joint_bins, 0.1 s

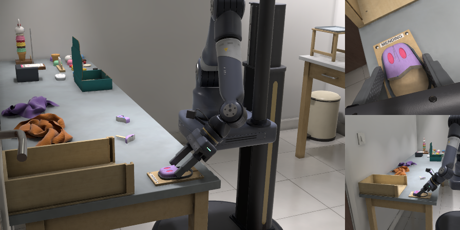R joints -72 50 94 -66 52 -48, 355 385 780, 72 -13 -68, -17 -98 0, 64. Torso joints 407. Base. Camera 803 1480 1321, -35 -89 -31, -93 36 1

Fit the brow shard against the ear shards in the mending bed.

128 126 128 129 129 126 166 128 128 128 128
